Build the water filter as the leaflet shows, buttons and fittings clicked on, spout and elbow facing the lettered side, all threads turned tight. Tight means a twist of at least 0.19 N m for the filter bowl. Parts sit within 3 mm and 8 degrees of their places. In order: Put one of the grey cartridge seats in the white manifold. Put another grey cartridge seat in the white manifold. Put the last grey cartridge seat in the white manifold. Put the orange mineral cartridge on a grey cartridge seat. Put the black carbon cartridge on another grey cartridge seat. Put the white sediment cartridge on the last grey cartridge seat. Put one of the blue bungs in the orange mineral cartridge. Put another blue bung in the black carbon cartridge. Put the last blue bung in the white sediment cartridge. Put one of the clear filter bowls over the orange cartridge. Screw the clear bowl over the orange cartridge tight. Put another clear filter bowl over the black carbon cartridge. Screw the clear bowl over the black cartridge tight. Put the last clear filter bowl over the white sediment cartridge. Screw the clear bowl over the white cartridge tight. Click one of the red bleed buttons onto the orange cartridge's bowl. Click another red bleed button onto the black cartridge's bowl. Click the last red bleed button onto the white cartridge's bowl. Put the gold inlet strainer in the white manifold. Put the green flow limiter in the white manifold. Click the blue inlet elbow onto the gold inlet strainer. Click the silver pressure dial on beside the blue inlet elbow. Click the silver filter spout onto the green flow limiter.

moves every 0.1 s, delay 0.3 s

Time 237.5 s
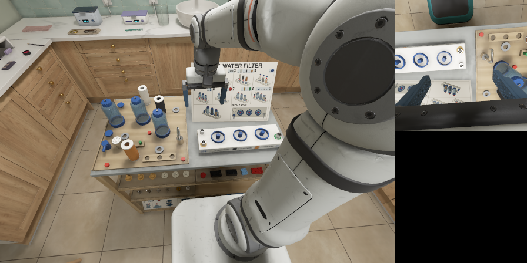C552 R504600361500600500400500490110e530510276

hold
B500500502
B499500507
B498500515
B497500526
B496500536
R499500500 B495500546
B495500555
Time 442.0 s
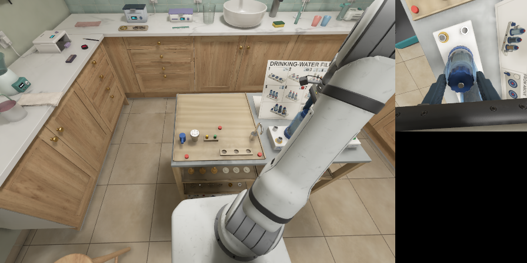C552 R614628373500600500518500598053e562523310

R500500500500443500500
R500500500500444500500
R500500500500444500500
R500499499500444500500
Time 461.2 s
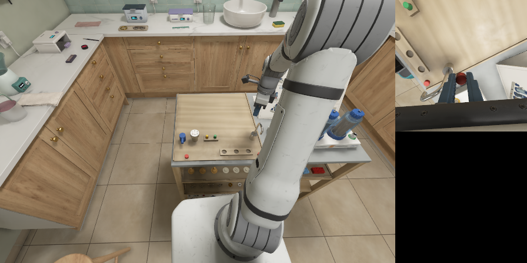C552 R568636386500600500538500593018e545521315

R552475494
R554481494
R555485494
R556491494
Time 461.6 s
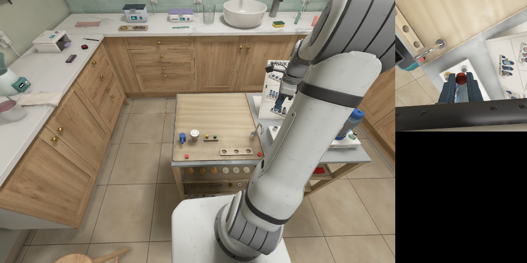C552 R587623383500600500538500593018e551520310

R557494494
R557498494
R557499494
R557500494
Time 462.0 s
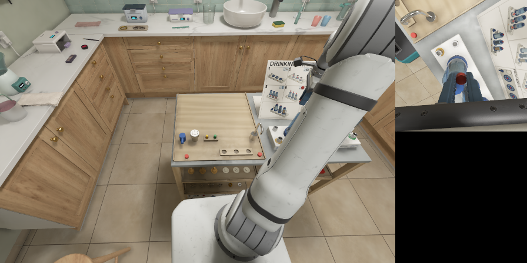C552 R609617381500600500538500593018e559522311

R557500494
R557501494
R557500494
R555500494
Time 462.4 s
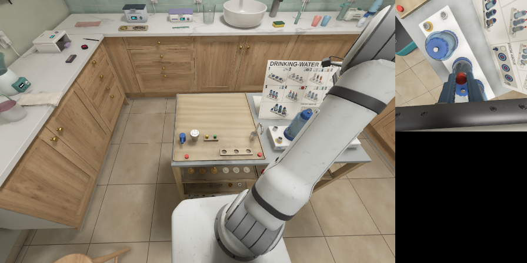C552 R629616378500600500538500593018e571529314

R551500495
R540500496
R528500497
R514500498
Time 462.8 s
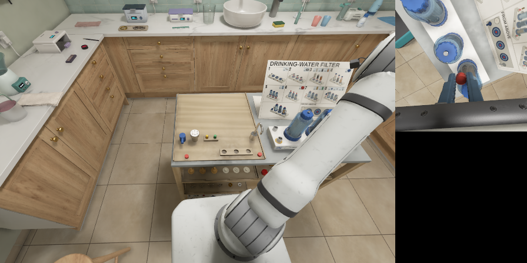C552 R655616376499600500538500593018e585539317

hold
hold
hold
hold
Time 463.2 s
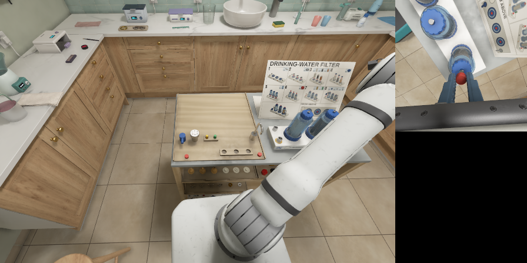C552 R668616374500600500538500593018e593547319

R500505500
R500510500
R500513500
R500512500
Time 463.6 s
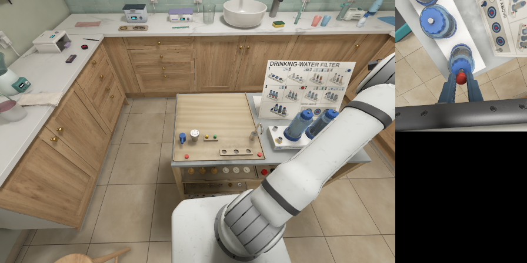C552 R668616374500600500538500593018e593547319

R500510500
R500508500
R500505500
hold
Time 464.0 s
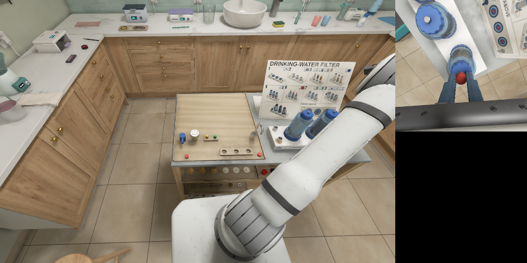C552 R668621374500600500538500593018e594548319

hold
hold
R500503500
R500506500
R500509500
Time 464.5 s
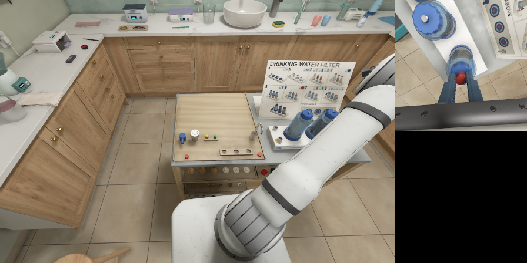C552 R668623374500600500538500593018e594548320

R500509500
hold
hold
R500503500
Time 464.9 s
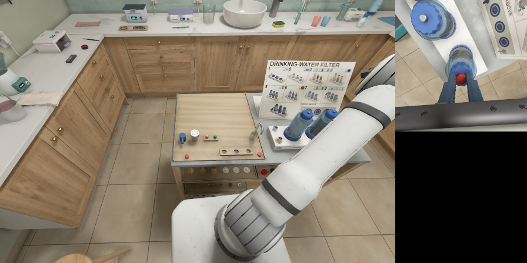C552 R668624374501600500538500593018e595548320

R500498500
R500497500
hold
hold
R500498500
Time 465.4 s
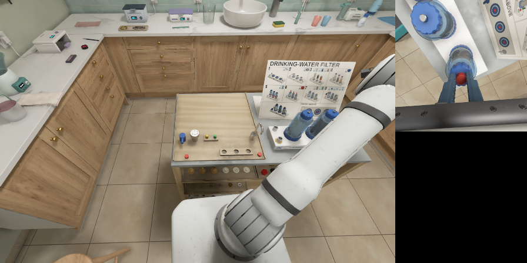C552 R668624374500600500538500593018e594548320

R500499500500500500510
R500500500
hold
hold
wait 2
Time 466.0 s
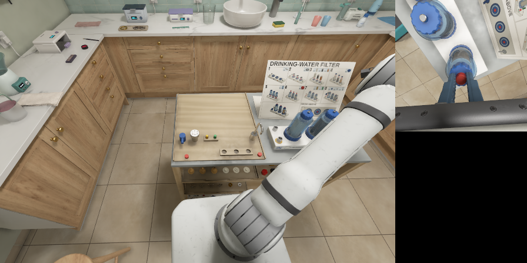C552 R668624374500600500538500593021e594548320

R500489500
R497479499501500500507
R482477495501499501500
R464485490501499503500
R449492488501498504500
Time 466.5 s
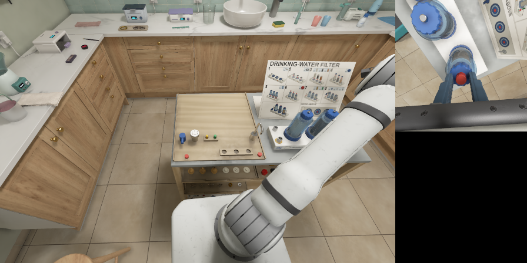C552 R668623374500600500538500593028e594548320

R443496486501498504500
R441499485501498504500
R441500484501498505500
R441502485502498505500
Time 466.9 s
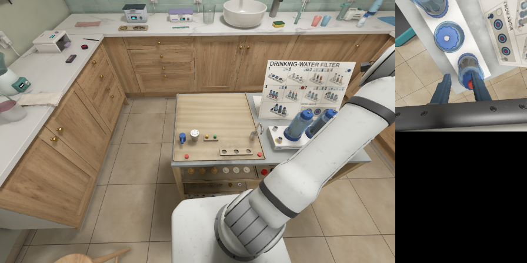C552 R656616371497600501536500593035e585538315

R442504485502498505500
R442506485501497505500
R442510485501497505500
R443514486501498505500
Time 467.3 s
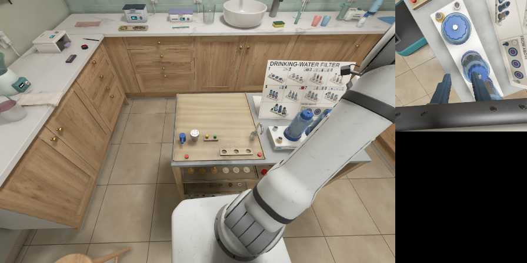C552 R632617365492600503534500594035e571525306

R444516486501498505500
R445519486501498505500
R446523486501498505500
R448527487501498505500
